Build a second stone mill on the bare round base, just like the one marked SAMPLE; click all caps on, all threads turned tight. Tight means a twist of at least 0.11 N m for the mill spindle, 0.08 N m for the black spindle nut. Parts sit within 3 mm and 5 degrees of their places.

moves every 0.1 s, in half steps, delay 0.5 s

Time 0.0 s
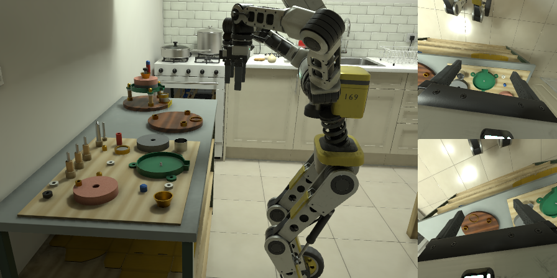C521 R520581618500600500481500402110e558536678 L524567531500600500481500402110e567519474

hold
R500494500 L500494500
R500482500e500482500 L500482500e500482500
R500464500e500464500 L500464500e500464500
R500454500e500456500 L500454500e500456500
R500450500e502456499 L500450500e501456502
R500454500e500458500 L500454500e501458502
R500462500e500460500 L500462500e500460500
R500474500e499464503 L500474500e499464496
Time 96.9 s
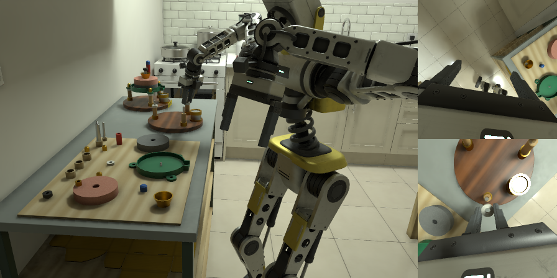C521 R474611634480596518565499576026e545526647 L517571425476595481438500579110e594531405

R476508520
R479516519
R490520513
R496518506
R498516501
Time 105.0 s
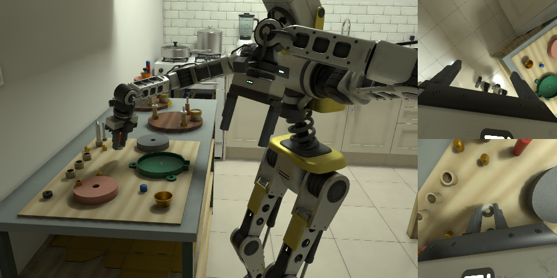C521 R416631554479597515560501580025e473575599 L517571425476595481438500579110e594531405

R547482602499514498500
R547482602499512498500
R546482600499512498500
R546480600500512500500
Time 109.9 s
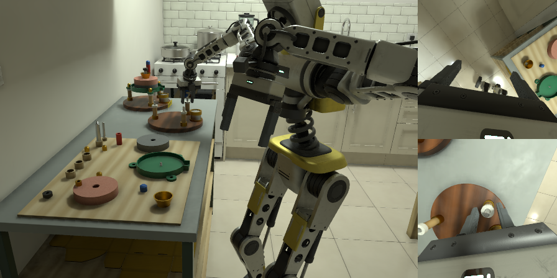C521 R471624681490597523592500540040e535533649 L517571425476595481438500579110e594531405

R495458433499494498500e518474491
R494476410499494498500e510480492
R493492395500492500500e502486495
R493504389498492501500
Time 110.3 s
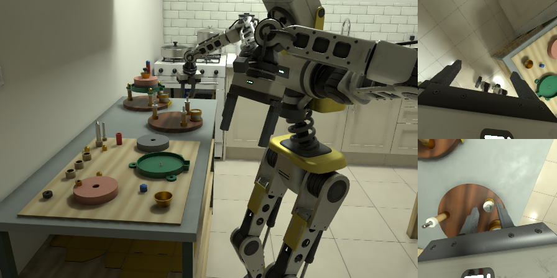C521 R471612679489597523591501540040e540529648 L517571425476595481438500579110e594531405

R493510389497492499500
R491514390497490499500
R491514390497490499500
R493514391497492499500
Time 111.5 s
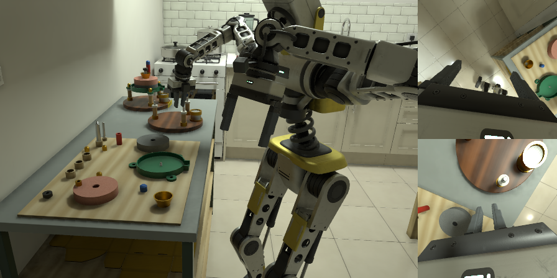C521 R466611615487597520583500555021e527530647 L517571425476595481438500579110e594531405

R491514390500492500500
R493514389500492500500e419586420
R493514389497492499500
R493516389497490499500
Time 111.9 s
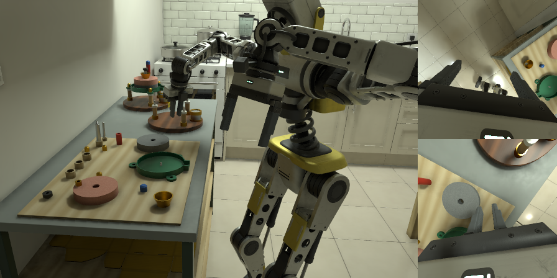C521 R464615588487598517579500562021e504550642 L517571425476595481438500579110e594531405

R493518391500490500500e443546400
R493518391500492500500e447518403
R494518397498492501500e455502408
R495520418498492501500e472508425
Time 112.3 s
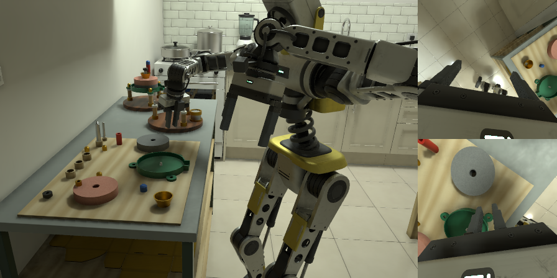C521 R462618564486598516575500566021e486570625 L517571425476595481438500579110e594531405

R496520441e485512446
R499518466497498499500
R500512483
R500506494500498500500
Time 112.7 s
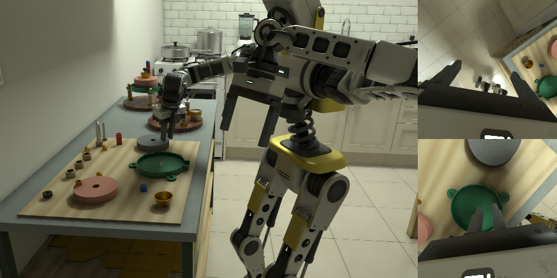C521 R461621543485598515571500570021e477576609 L517571425476595481438500579110e594531405

hold
hold
hold
R489510511
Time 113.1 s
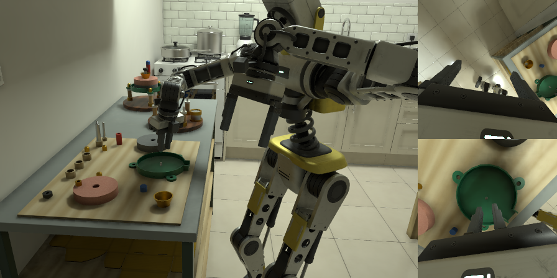C521 R460625532485598514569500572021e472577596 L517571425476595481438500579110e594531405

R480522521
R482536520
R489546511
R493550505
R498546501
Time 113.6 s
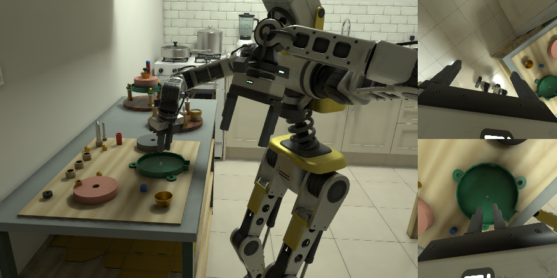C521 R460626532485598514568500573021e473578596 L517571425476595481438500579110e594531405

R500532500498500501500
R500520500
R500510500
hold
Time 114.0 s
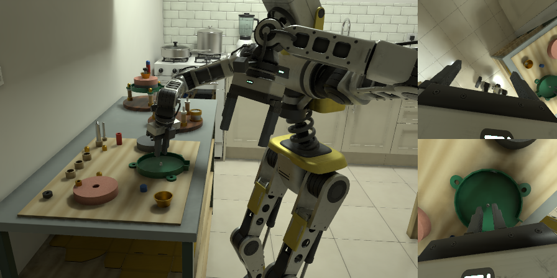C521 R456633535485598514569500573021e474579599 L517571425476595481438500579110e594531405

hold
R500500500500500500479
hold
hold
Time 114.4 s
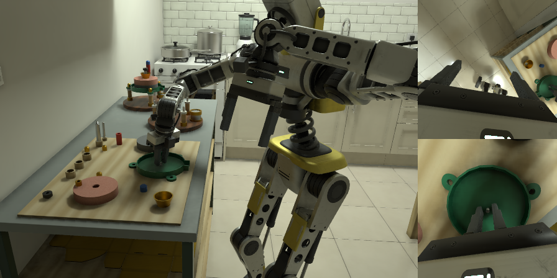C521 R456641535485598514569500573021e475582599 L517571425476595481438500579110e594531405

hold
hold
hold
R500484504
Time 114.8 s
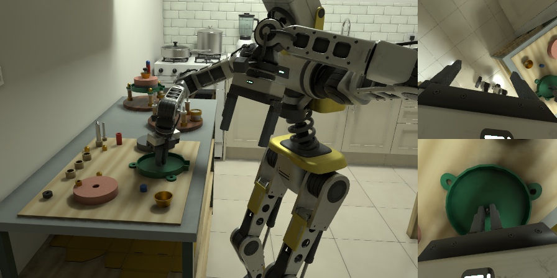C521 R456641535485598514569501573007e475582599 L517571425476595481438500579110e594531405

R497466510
R487448531
R480438553
R472440576
R469448585
R467456590
R466458593
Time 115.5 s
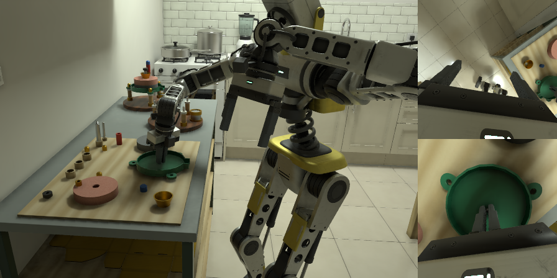C521 R456638537485598514569500573007e475581600 L517571425476595481438500579110e594531405

R466460593
R467462595
R467464595
R467464595
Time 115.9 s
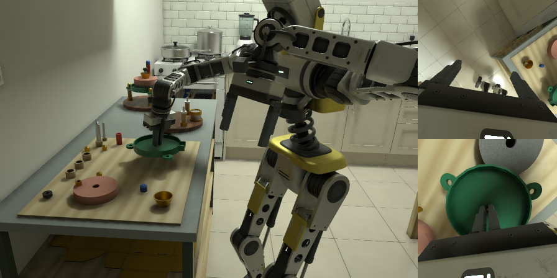C521 R451627552485598514569500573007e478573614 L517571425476595481438500579110e594531405

R468464592
R468462592
R466462593
R467462595
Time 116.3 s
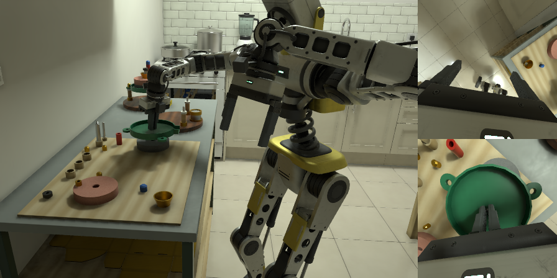C521 R443619572485598513568501573007e487564628 L517571425476595481438500579110e594531405

R467462595
R468464592
R467468590
R470472587
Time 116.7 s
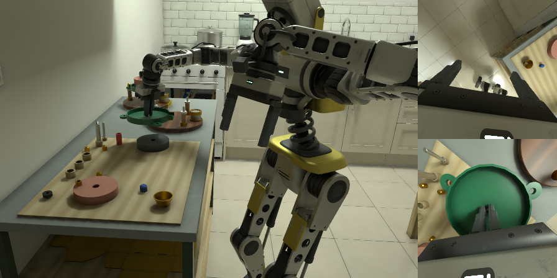C521 R435611595485598513568500573007e497555638 L517571425476595481438500579110e594531405

R477480572
R484488552
R490498530
R494502513
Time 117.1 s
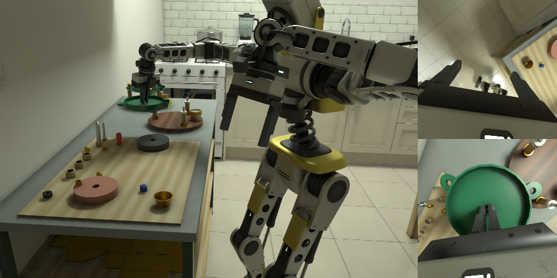C521 R428604616485598513568501573007e501552641 L517571425476595481438500579110e594531405

hold
hold
R502496499
hold
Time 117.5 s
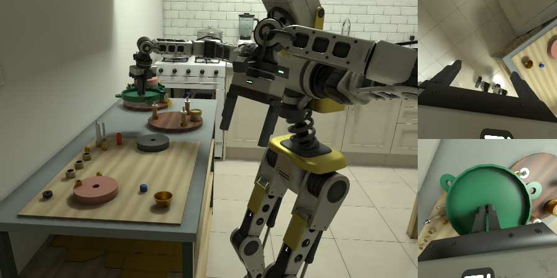C521 R423601630485598513568501573007e501552641 L517571425476595481438500579110e594531405

R505496502
R519500514
R534504527
R553508541
R566510552e567466529
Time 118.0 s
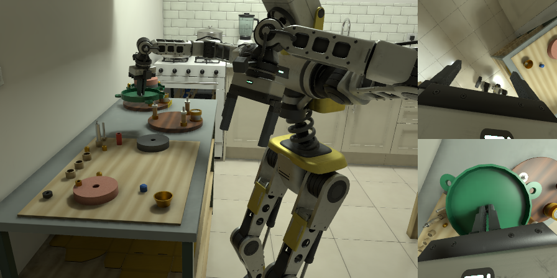C521 R423602631485598514569500573007e501552641 L517571425476595481438500579110e594531405

R570510556e572466525
R571512554
R571514556499502498500
R570512556
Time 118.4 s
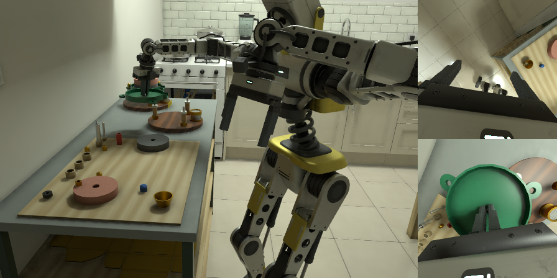C521 R428603635484598514569501573007e505549643 L517571425476595481438500579110e594531405

R566512553
R559512546
R540514531
R522516517
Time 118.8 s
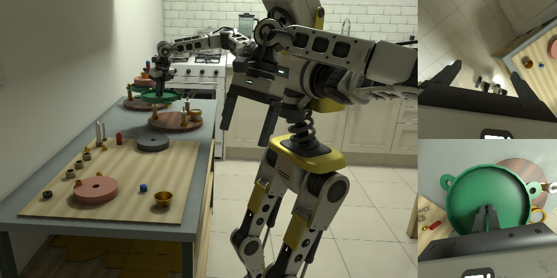C521 R443607648484598513569501573007e520541648 L517571425476595481438500579110e594531405

R509516505
R503512501
R499510498
R499508498
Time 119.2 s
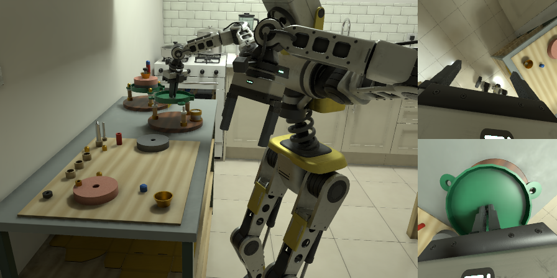C521 R456611658485598513569501572007e532535649 L517571425476595481438500579110e594531405

hold
hold
R502496499
hold
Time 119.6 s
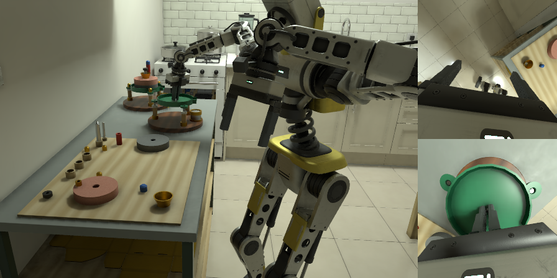C521 R458616660485598513569501572007e533535649 L517571425476595481438500579110e594531405

hold
R500502500
R500510500
R500510500
R500510500500500500512
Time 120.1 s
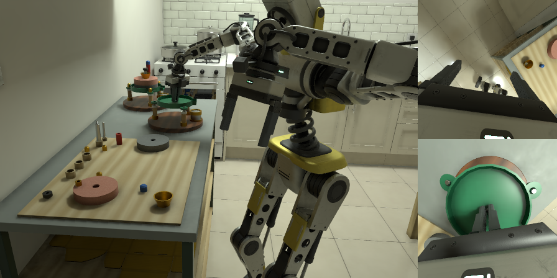C521 R458617660485598513569501572007e533535649 L517571425476595481438500579110e594531405

hold
hold
hold
R502498499e505506502
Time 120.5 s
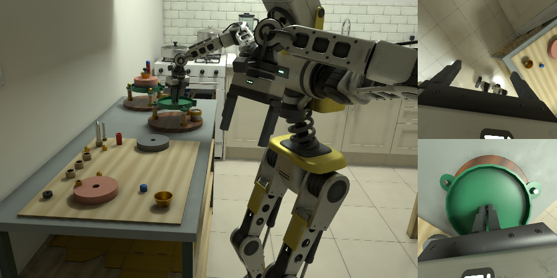C521 R458619660485598513569501572007e532536649 L517571425476595481438500579110e594531405

R502480499
R499462498
R496452484500498500500
R490450470501494502515
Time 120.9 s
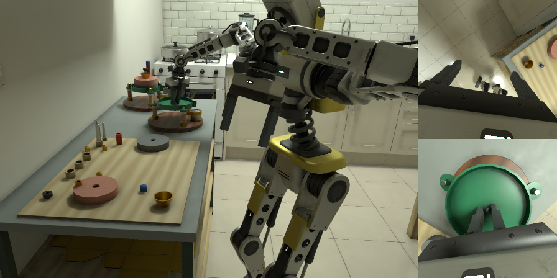C521 R458620660485598513569501572019e532536649 L517571425476595481438500579110e594531405

R482460443503488501500
R474476418503482501500
R469494400501480502500
R468504397501478504500e461522498
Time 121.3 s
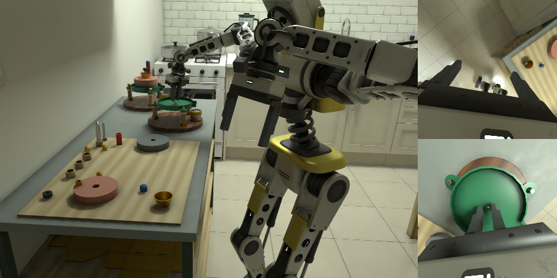C521 R458614659485598513569501572019e533536649 L517571425476595481438500579110e594531405

R467512395501478504500
R467516395501478504500
R467520395501478504500
R467518395501478504500
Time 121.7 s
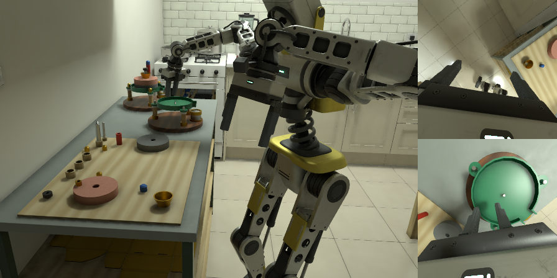C521 R453607645482598513561501579034e532534649 L517571425476595481438500579110e594531405

R468518397501478502500
R467518395501478502500
R467518395501480504500
R467518395501480504500
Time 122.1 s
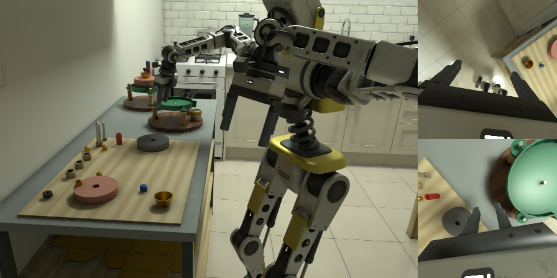C521 R445610619477597511545501589034e519541648 L517571425476595481438500579110e594531405

R467518395500478504500
R467518395500478504500
R468518397500478504500e436540437
R469518394500478504500
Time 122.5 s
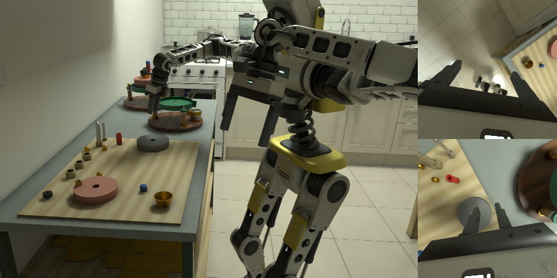C521 R437614596474596508530500595034e503552642 L517571425476595481438500579110e594531405

R469518394500478504500
R469518394500478504500
R467518395500478504500
R469518394500478504500
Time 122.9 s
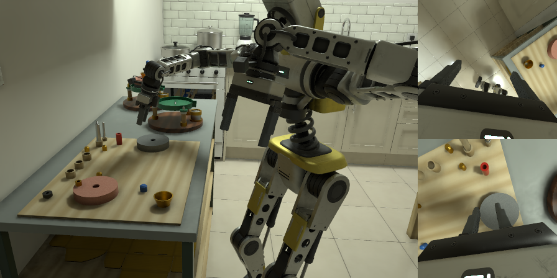C521 R431617576471596504516501599034e492560633 L517571425476595481438500579110e594531405

R469518394500478504500
R468518397500478504500
R468522398500480504500
R473524403498480505500
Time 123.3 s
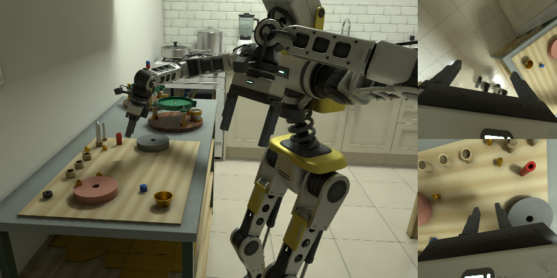C521 R424622553468595499500501600034e480568617 L517571425476595481438500579110e594531405

R478522423498484505500
R482520445499488503500
R489518468
R495514487499498503500
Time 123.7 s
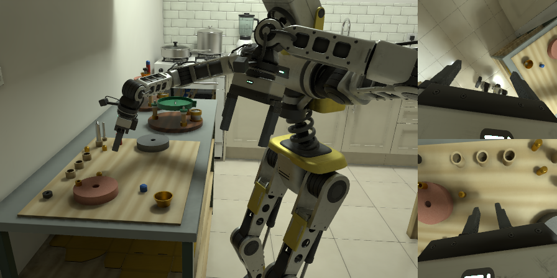C521 R416626530466594494483500599034e472573598 L517571425476595481438500579110e594531405

R499508496
hold
hold
hold
